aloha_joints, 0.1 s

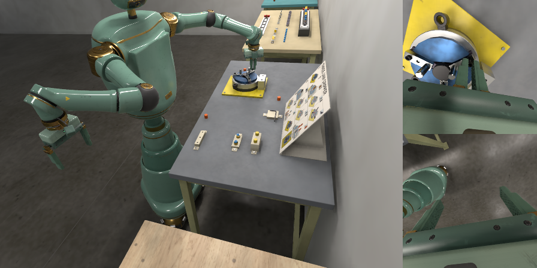R joints 83 17 77 118 38 139 -7, 162 -579 274, 0 0 -100, 0 -100 0, 110. L joints 69 73 -80 79 112 -90 151, 433 531 108, 0 0 -100, 88 48 0, 9. Torso joints 418. Base. Camera 855 -909 805, -40 67 -63, 89 44 -10
[1.205, 1.271, -1.398, 1.378, 1.955, -1.567, 2.636, 0.08, 1.453, 0.301, 1.351, 2.056, 0.670, 2.430, -0.123, 1.00, 0.418, 0.000, 0.000, 0.000]

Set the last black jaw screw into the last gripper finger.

[1.199, 1.269, -1.399, 1.375, 1.951, -1.557, 2.633, 0.00, 1.452, 0.301, 1.351, 2.056, 0.670, 2.430, -0.122, 1.00, 0.418, 0.000, 0.000, 0.000]
